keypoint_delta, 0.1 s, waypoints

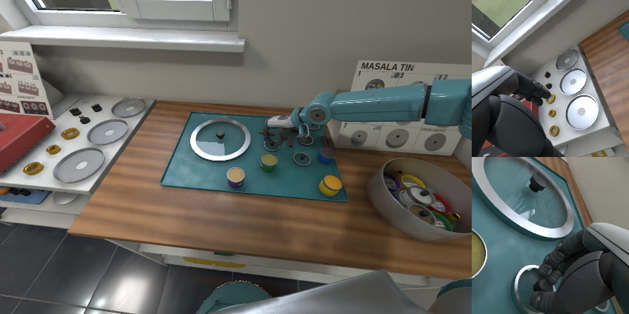R 141 462 457, -2 100 3, -75 -4 66, 19, tips 15 29 124, 24 64 125, 7 63 125. L -465 96 129, 0 100 0, 20 0 -98, 96, tips 15 12 123, 21 -106 124, 4 -106 125. Base. Head -11 50. Camera 495, 0 77 64, 100 0 0

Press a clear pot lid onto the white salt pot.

R500501500492500507508501493t500506500i500493500m500493500 L500501501499499499499499499 B500500500 E502500
